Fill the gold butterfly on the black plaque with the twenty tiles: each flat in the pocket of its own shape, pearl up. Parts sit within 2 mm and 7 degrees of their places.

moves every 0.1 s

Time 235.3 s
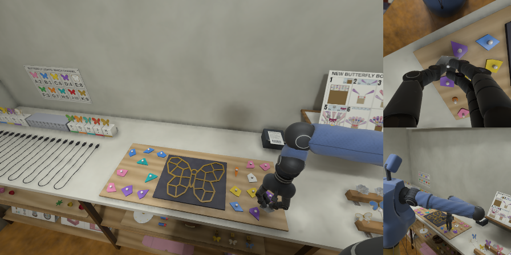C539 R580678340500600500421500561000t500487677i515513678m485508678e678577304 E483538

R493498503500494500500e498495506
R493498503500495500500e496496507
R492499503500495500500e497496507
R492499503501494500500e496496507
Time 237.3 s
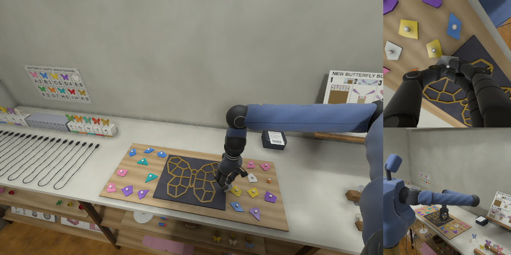C539 R537678366500600499418499443000t500487677i515513678m485508678e641576352 E483538

R457498526501464500500e462500529
R456498525500464500500e461490529
R457498524500465500500e458473530
R463497522501469500500e461465526
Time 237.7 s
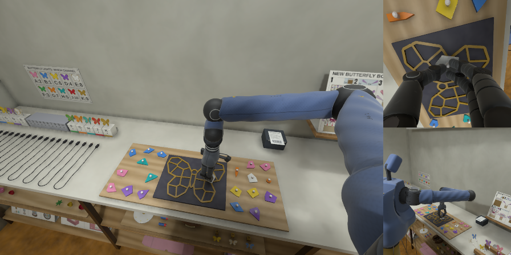C540 R518679378500600499460499408000t500487677i515513678m485508678e621570366 E483538

R471498517501475500500e469465519
R482502510501484501500e479478511
R492507504501493501500e492490506
R498508500500498501500e498497501
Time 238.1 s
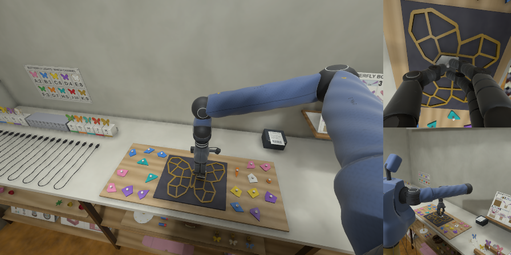C539 R511680384500600500486500401000t500487677i515513678m485508678e611559373 E483538

R499506499
R499502499
hold
hold
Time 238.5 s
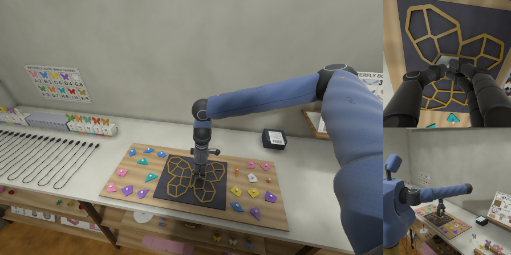C540 R510682384500600499486499401000t500487677i515513678m485508678e610559373 E483538

R499498499
hold
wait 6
R499500500
R499501502500499500500
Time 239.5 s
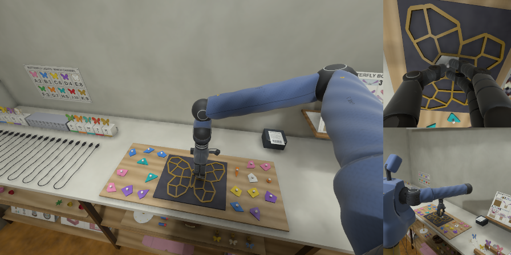C540 R510683384500600499486499401000t500487677i515513678m485508678e610559373 E483538

R499501502
R499501500
R499502499
R499503499
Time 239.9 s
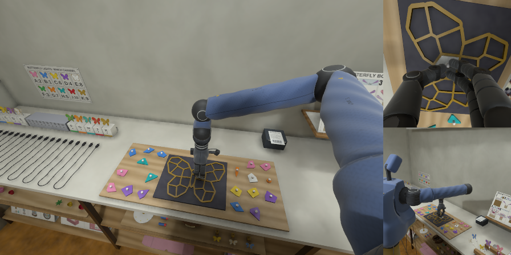C540 R510684385500600499487499401000t500487677i515513678m485508678e610560373 E483538

R499503499
R499502499
hold
hold
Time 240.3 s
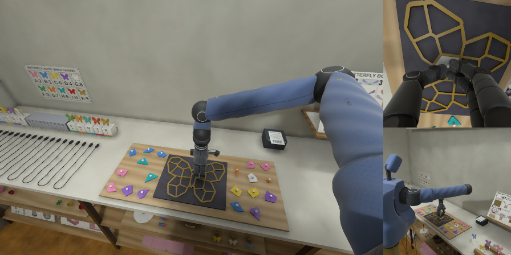C540 R510685385500600499487499401000t500487677i515513678m485508678e610561373 E483538

R500499499
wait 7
Rt500502499i500497499
Rt500501500i500499500
Rt500499500i500501500m500501500
Rt500497500i500502500m500503500
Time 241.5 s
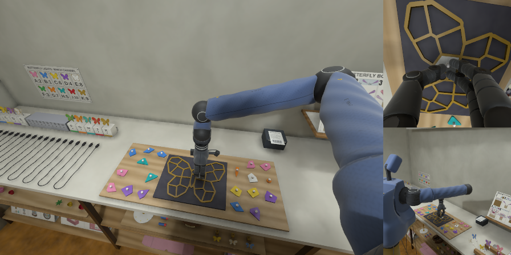C540 R510685385500600499487499401002t500487677i515514679m485508678e610561373 E483538

Rt500496500i500504500m500504500
Rt500495500i500505500m500506500
Rt500495500m500506501
Rt500496500
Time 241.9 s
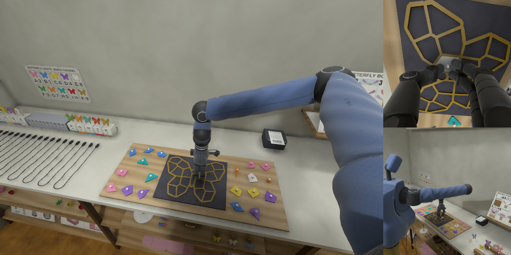C540 R510685385500600499487499401012t500482677i515518679m485514678e610561373 E483538

Ri500501500
R500495498m500502500
R500490498i500500499
R501484498t500501500i500498500
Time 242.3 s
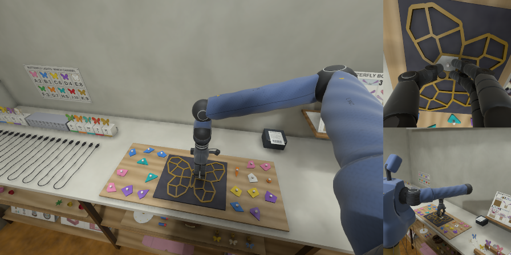C540 R510683385500600499487499401015t500480677i515518678m485517678e610560373 E483538

R505482495
R516488489500501499500i500499500
R527495484500503499500t500501500
R535498480500504500500
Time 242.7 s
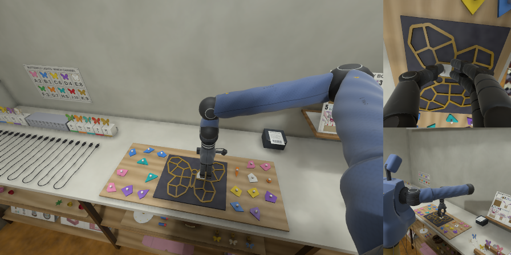C540 R519679380500600500484500401013t500481677i515517678m485517678e618558369 E483538

R539499478500504500500
R539499477500504500500
R539499477500504500500
R539499477500504499500
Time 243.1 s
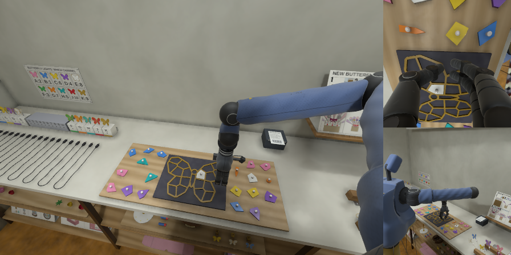C539 R537679370500600500478500403013t500482677i515517678m485517678e635559358 E483538

R538499478500504499500
R533499481500503499500
R527499484500502499500
R516499489
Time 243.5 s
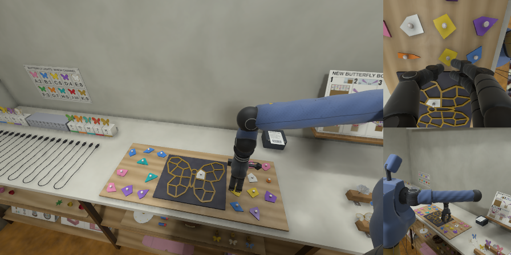C539 R550679363500600501474501404013t500482677i515517678m485517678e649560347 E483538

R507499495500501500500
R501498498
Re496479504
Re495479505
hold
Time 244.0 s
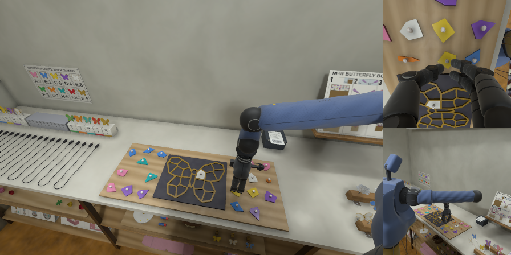C539 R551679363500600501473501404013t500482677i515517678m485517678e651560345 E483538

hold
R499503499
R499507500
R499511500
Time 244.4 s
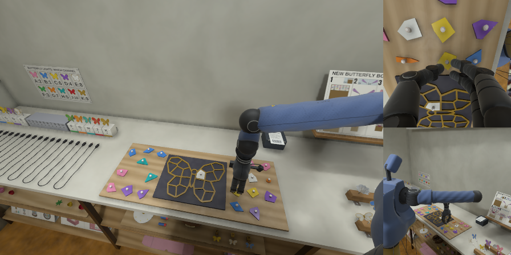C539 R551681363500600500473500404013t500482677i515517678m485517678e651561345 E483538

R499514500
R499514499
R499510498500500500500
R500505499
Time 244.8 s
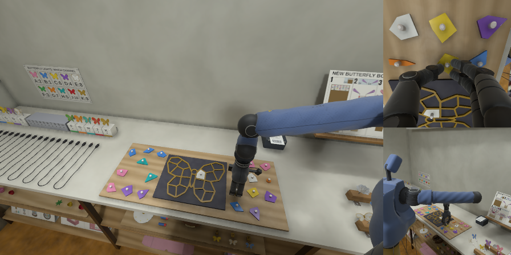C539 R551687363500600500473500404013t500482677i515517678m485517678e650564346 E483538

R500502499
hold
hold
Rt500505500i500495500m500495500
hold
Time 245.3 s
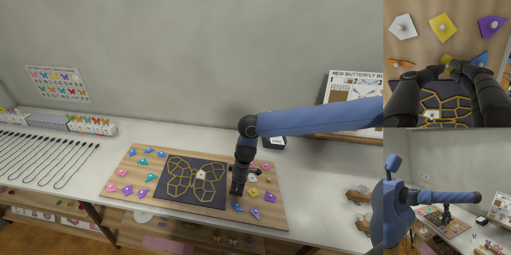C539 R551687363500600500473500404009t500484677i515515678m485516679e650564346 E483538

Rt500505500i500495500m500499500
Rt500501500i500495500m500500499
Rt500502499i500498499m500496498
Rt500503499m500494499
hold
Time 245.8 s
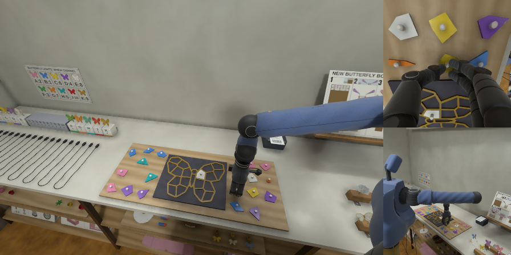C539 R551687363500600500473500404004t500486677i515513678m485512678e650564346 E483538

Rt500503499i500498499
Ri500497499
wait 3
R499497498
R499494498
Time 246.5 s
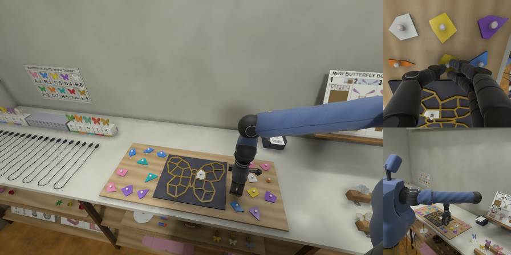C539 R551687363500600500473500404003t500486677i515513678m485511678e650564346 E483538

R498487499500501500500
R497479500500502500500
R488478501500507500500e494489506
R475484504500515500500
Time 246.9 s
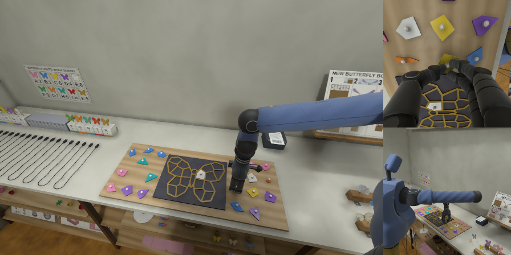C539 R549680363500600500468500405003t500487677i515513678m485511678e649561347 E483538

R464491507500522500500e468485529
R458497509500527500500e461488532
R456498509500529500500e459496531
R455498507500529500500
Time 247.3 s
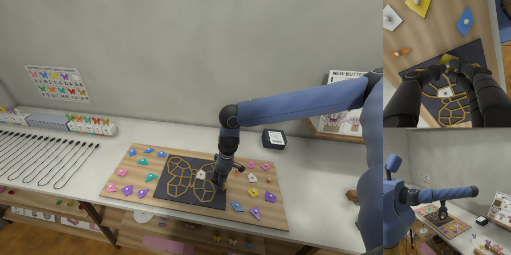C539 R532678367501600500435500424003t500487677i515513678m485511678e632556361 E483538

R455498508500529501500
R456498508500529501500
R461499507500526500500
R468499506500520500500
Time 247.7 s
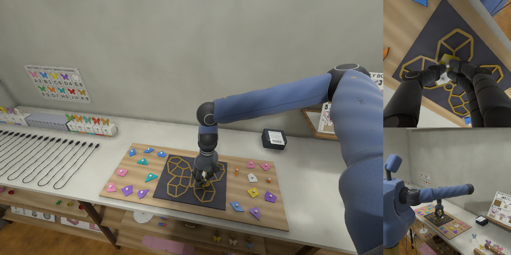C540 R513678371501600500409500459003t500487677i515513678m485511678e614558371 E483538

R478503503501514501500
R489508501501507501500e488489506
R497510499500502500500e493488504
R499507500
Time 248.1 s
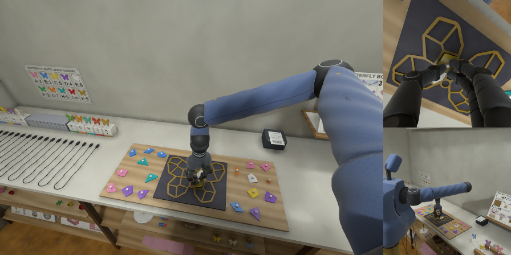C539 R507682373500600500404500471003t500487677i515513678m485511678e607556375 E483538

R500506498
hold
hold
hold
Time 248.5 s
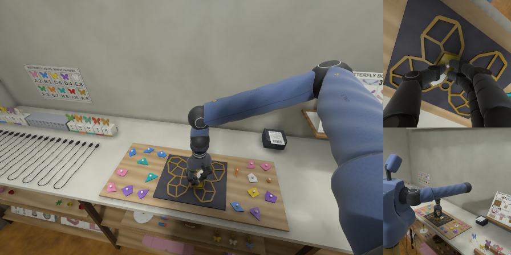C540 R508683372500600500404500471003t500487677i515513678m485511678e607557375 E483538

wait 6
R500499499
R501500500
R501500500
R500500500
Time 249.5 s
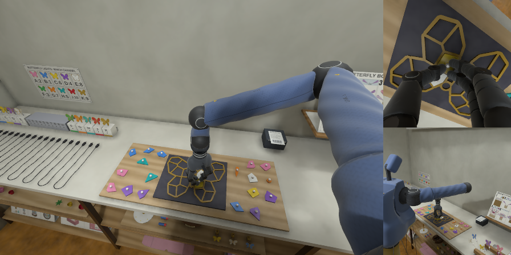C540 R508684373500600500404500471003t500487677i515513678m485511678e607557374 E483538

R499501499
R499502499
R500502499
R500501499
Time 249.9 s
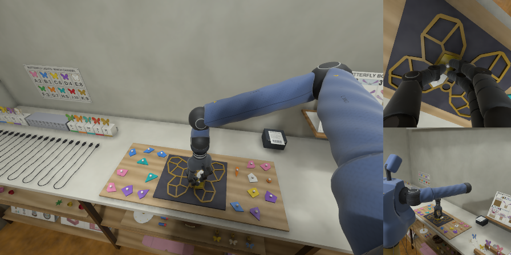C540 R508685373500600500404500471003t500487677i515513678m485511678e607558374 E483538

R499500499
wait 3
Rt500501500i500498500
Rt500501500i500500501
Rt500498500i500502500m500502500
Rt500497500i500503500m500503500
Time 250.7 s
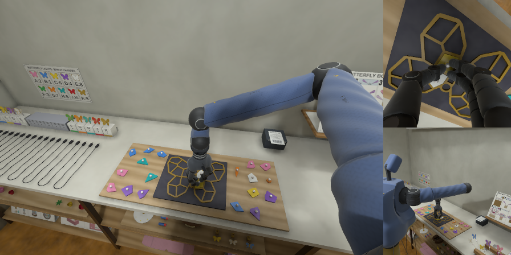C539 R508685373500600500404500471004t500486677i515513679m485511678e607558375 E483538

Rt500496500i500504500m500504500
Rt500497500
Rt500497500i500503500m500502500
Ri500503500
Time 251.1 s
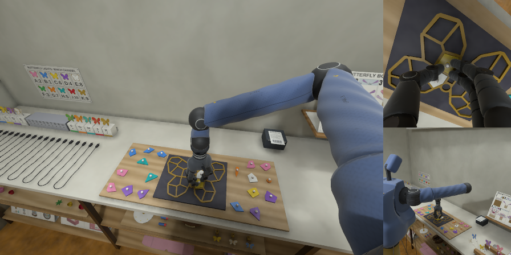C540 R508685373500600500404500471011t500482677i515517678m485515678e607558374 E483538

R500497498i500503500
R500493498
R500487499i500499500m500501500
R502483500m500502500
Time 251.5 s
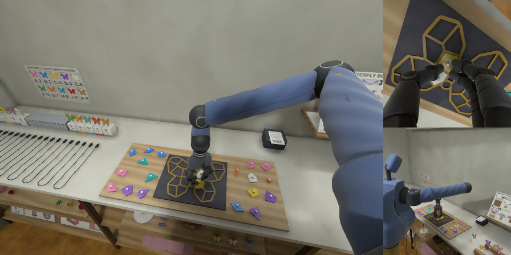C540 R508682373500600500404500471013t500481677i515518678m485515678e608557374 E483538

R511485504500499500500t500501500
R525491509500497500500e530493487
R538496514500495500500e539496481
R546498517500494500500e543497477
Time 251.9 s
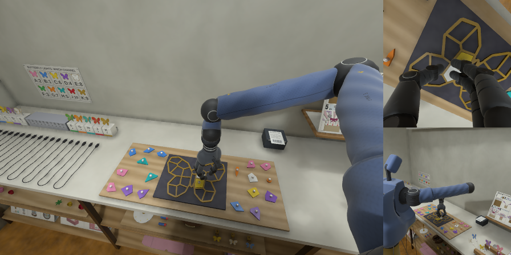C540 R521678378500600500406500466012t500482676i515517678m485517678e618552369 E483538

R549499518500493500500e545499474
R548498519501493500500e540499474
R548500517500493500500e539500473
R548498518500493500500e536498473
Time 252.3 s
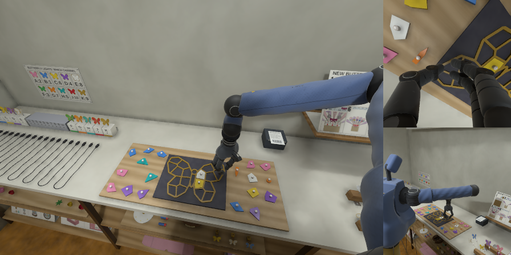C539 R543679387499600499410499456012t500482677i515517678m485517678e636553357 E483538

R546498517501493499500
R539498514501494499500
R528498511
R514499505500498500500
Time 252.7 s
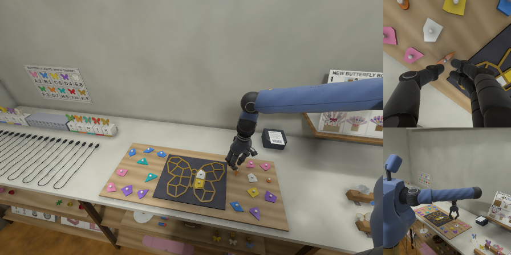C539 R558679393499600500414499449012t500482677i515517678m485517678e647553348 E483538

R505499501
R501498500
hold
hold
hold
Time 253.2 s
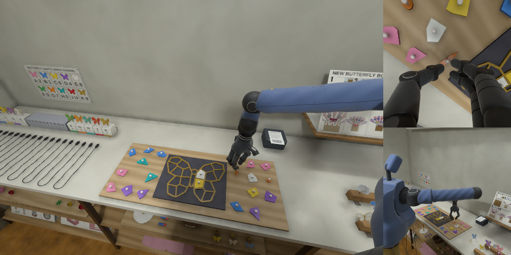C539 R559679393499600500414499449012t500482677i515517678m485517678e648553347 E483538

hold
R499502499
R499507499
R499512499
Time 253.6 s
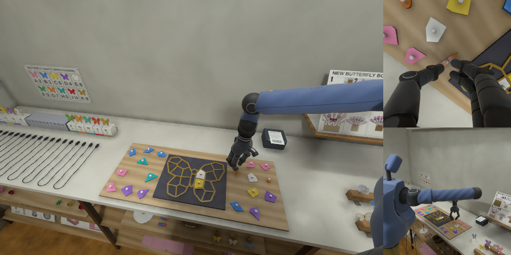C539 R559681393499600500414499449012t500482677i515517678m485517678e648554348 E483538

R499514499e496506503
R499513499e497503503
R500509500
R500505499
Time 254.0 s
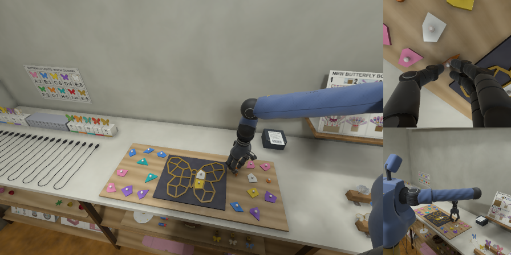C539 R559687394499600500414499449012t500482677i515517678m485517678e646555349 E483538

R499502498
R499500498
Rt500499500
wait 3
Rt500504500i500495500m500496500
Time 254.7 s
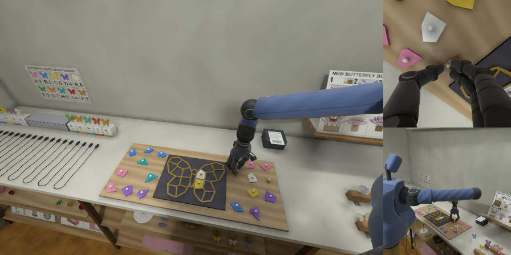C539 R559688394499600500414499449012t500482676i515517678m485517678e646556349 E483538

hold
Rt500504500i500495500m500496500
Rt500504500i500499500m500495500
Rt500504500
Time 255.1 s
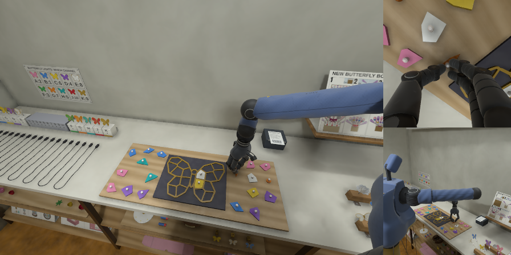C539 R559688394499600500414499449004t500486677i515514678m485511678e647556349 E483538

Rt500499500i500501500m500495500
Rt500501500i500498500m500500499
Rt500502499i500496499m500499499
Ri500497499
R500499499t500503499i500497499
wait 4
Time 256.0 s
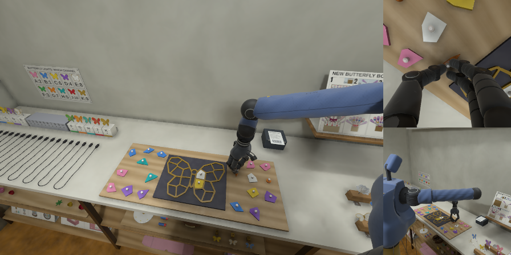C539 R559687394499600500414499449002t500487676i515513678m485509677e647556349 E483538

R499497498
R499493498
R498486499
R496478499
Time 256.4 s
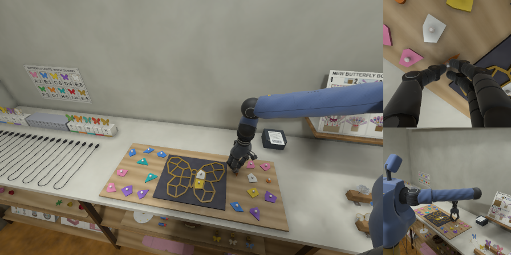C540 R558685393499600500414499449002t500487676i515513678m485509677e647555348 E483538

R487478496
R474485492500499499500
R461492490e474495522
R454496489500499499500
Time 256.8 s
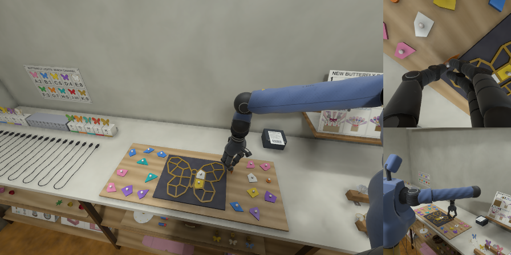C539 R548678391499600500415500448002t500487676i515513678m485509677e641552354 E483538

R451497487
R451498486500499500500
R451499487500498500500e464502524
R451499486e459502524
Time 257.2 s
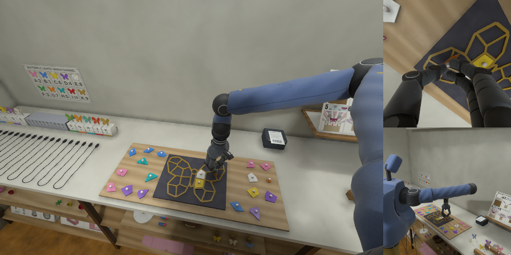C540 R527677386500600500416500446002t500487676i515513678m485509677e625552365 E483538

R450498487500499500500e458501523
R451498487500499500500e461503520
R456499488500498501500e463504516
R467500490e472504511
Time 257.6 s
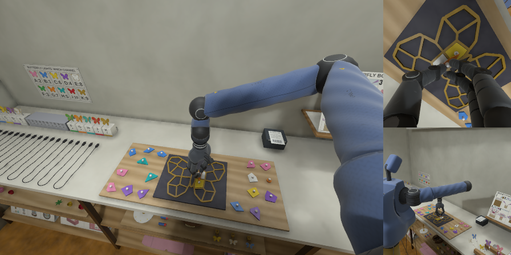C540 R507678380501600500417501444002t500487676i515513678m485509677e606552375 E483538

R477501494
R488510495
R496511498500500500500
R499508499
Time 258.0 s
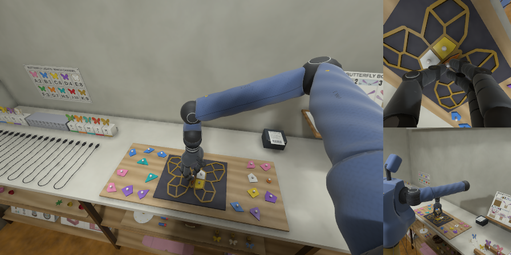C540 R500682379500600500417500444002t500487676i515513678m485509677e599555377 E483538

R499504499
hold
hold
hold
hold
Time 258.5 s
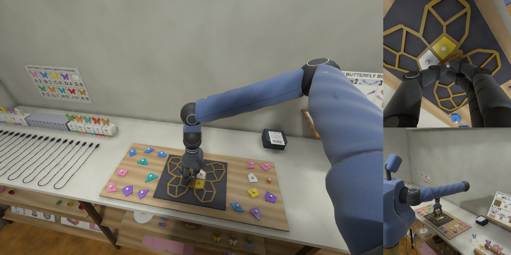C540 R500683379500600500417500444002t500487676i515513678m485509677e599556377 E483538

hold
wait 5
R499500498
R499501498500501500500
R499501499
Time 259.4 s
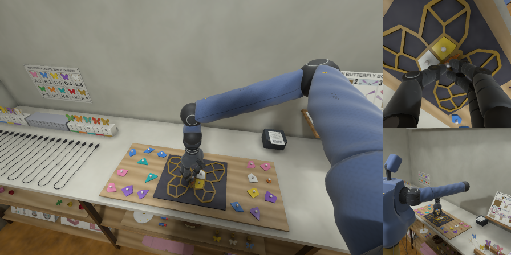C540 R500684379500600500417500445002t500487676i515513678m485509677e599557377 E483538

R500501499
R500502499
R499502499
R499502499
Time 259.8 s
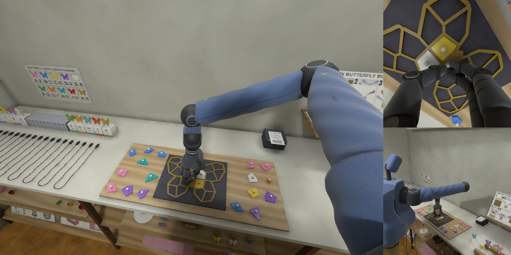C540 R500685379500600500417500445001t500487676i515514678m485509677e599557377 E483538

R499501499
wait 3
Rt500501499i500498499
Rt500499500i500499500
Rt500498500i500502500m500502500
Rt500497500i500503500m500503500
Rt500496500i500505500m500505500
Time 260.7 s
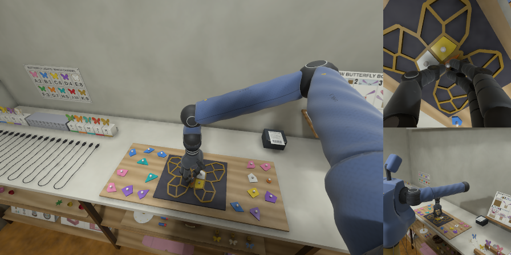C540 R500686379500600500417500445005t500485676i515514678m485510677e599558378 E483538

Rt500497500
Rm500502500
hold
R500497499t500499500i500502500
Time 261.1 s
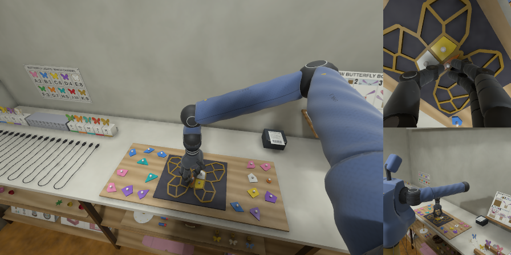C540 R500686379500600500417500445011t500483676i515518678m485513677e599558378 E483538

R500493499
R500488499i500499500m500502500
R502483499500499500500
R510485498500495500500m500503501e514490495
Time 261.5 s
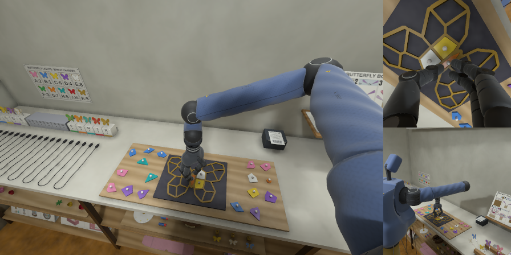C540 R501680379500600500418500443012t500482676i515518678m485515677e601555377 E483538

R523491499500491500500e523492490
R534496500500487500500e532497486
R541498499500485500500e540498482
R543498501500483500500e541496480
